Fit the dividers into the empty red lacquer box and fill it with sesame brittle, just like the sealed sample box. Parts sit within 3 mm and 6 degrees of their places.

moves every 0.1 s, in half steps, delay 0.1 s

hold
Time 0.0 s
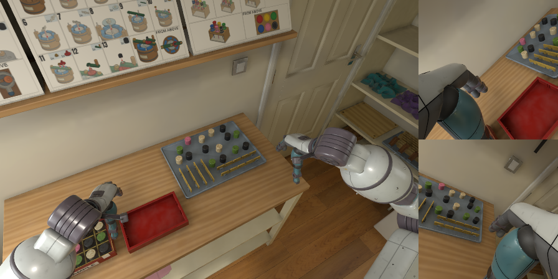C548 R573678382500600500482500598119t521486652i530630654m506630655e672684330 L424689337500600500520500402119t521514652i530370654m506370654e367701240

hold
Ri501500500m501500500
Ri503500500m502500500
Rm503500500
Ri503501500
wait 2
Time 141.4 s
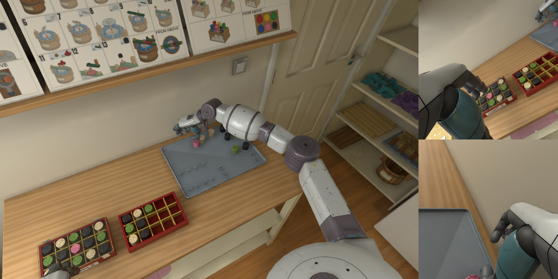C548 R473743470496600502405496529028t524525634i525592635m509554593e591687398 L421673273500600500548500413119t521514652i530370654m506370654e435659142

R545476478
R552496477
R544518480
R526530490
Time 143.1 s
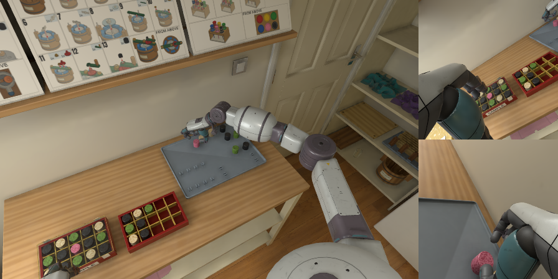C548 R484745466497600502404497529027t524526634i525591635m509554593e606685399 L421673273500600500548500413119t521514652i530370654m506370654e435659142

R504524502t500504500i501495500
R502516501t500503500i501495500e500502500
Ri501495500
Rt500502500i500496500
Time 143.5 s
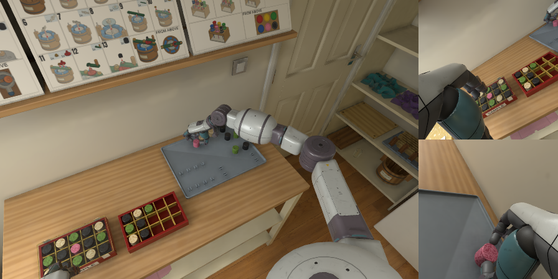C548 R485749466497600502404497529018t524531633i526584635m509554593e606688399 L421673273500600500548500413119t521514652i530370654m506370654e435659142

Ri500499500
Rt500500499m500500499
Rt500501499i500498499m500499496
hold
Rt500503499i500496499m500500496
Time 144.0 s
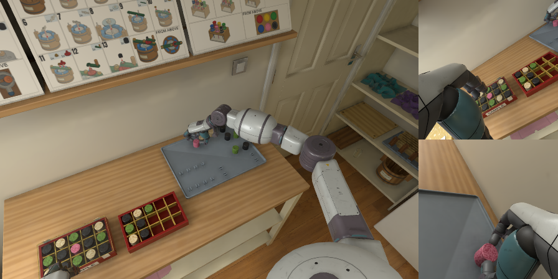C548 R485749466497600502404497529017t524531633i526583635m509554590e606688399 L421673273500600500548500413119t521514652i530370654m506370654e435659142

Rm500500496
R500498500m500500496
R500486500i501496499m500500496
R499468497t500502500m500500496
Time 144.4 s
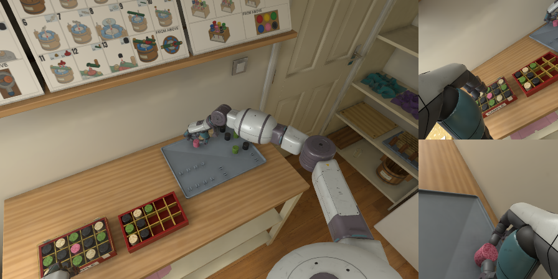C548 R485749466497600502404497529015t524533633i526582635m509554585e606688399 L421673273500600500548500413119t521514652i530370654m506370654e435659142

R495440491
R490426478m500501497e508456497
R480440446
R468470414
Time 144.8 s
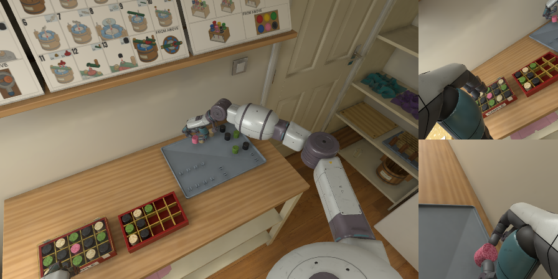C548 R484737464497600502405496530015t524533633i526582635m509555581e607682399 L421673273500600500548500413119t521514652i530370654m506370654e435659142

R460494397
R458498397e505478498
R459500395e499472497
R460498393e495476498
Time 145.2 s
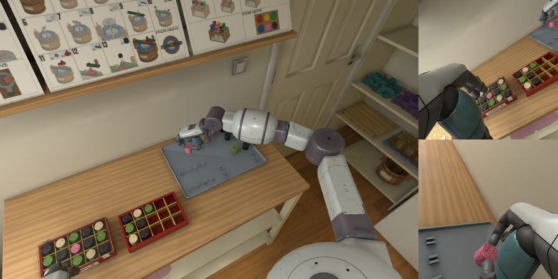C548 R476735443497600503405497530016t524532634i526582635m509555581e609677398 L421673273500600500548500413119t521514652i530370654m506370654e435659142

R459498395e486478498
R461502395e481482498
R461500395e477476497
R459500395e471478496
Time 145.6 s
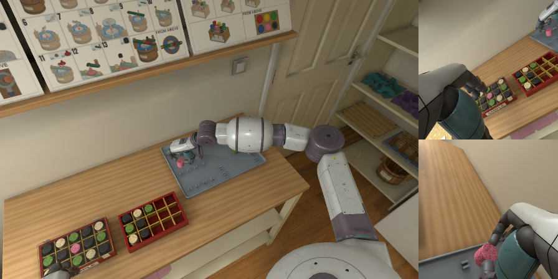C548 R467735422497600503405496530016t524532634i526582635m509555581e607672398 L421673273500600500548500413119t521514652i530370654m506370654e435660142

R459498395e467480496
R459500395e462486497
R459500395e460488496
R459500395e457484494
